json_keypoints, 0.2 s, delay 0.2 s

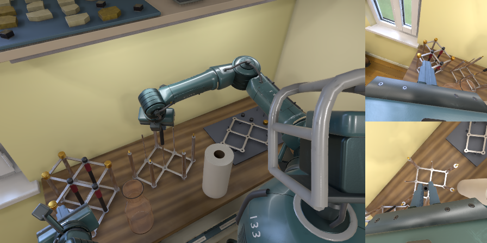R 535 -206 263, 19 -39 -90, -90 -44 0, 14. L 538 205 317, 82 -30 -49, -34 -94 1, 0. Base. Camera 123 308 906, 38 -62 -69, -85 -52 -1
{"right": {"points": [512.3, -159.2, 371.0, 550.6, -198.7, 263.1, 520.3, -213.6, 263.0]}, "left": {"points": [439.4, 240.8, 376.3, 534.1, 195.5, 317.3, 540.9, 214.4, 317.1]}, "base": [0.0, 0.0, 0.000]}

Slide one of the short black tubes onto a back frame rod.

{"right": {"points": [512.3, -159.1, 357.5, 547.8, -200.0, 249.5, 523.1, -212.1, 249.5]}, "left": {"points": [439.3, 240.8, 376.4, 534.0, 195.5, 317.4, 540.8, 214.3, 317.2]}}
